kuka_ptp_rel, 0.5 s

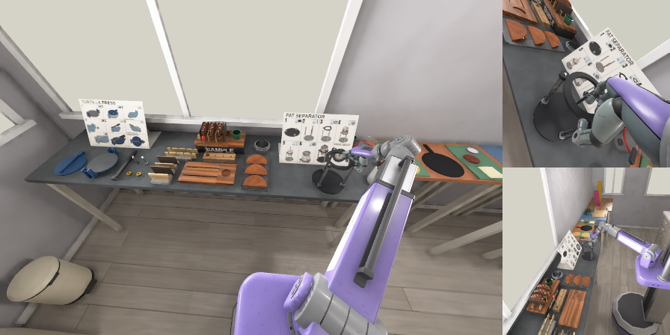R joints 34 98 101 35 -82 -68, 619 -245 187, 3 0 -100, 83 56 3, 16, tips 17 23 105, 18 73 105, 7 34 82, -9 30 75, -18 30 65. Torso joints 662. Base. Head 5 48. Camera 35 177 780, 67 6 -74, 9 -100 0

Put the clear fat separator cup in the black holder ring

PTP_REL {A1 1.07, A2 1.26, A3 -10.0, A4 3.34, A5 16.69, A6 2.52}
GRIP(27.7)
SET_thumb({thumb_x -0.2, thumb_y -3.3, thumb_z -0.7})
SET_index({index_x -0.7, index_y 4.4, index_z 0.9})
SET_middle({middle_x 0.0, middle_y 1.2, middle_z 1.5})
SET_ring({ring_x 0.1, ring_y 0.6, ring_z 2.5})
SET_little({little_x 0.1, little_y 0.2, little_z 1.9})
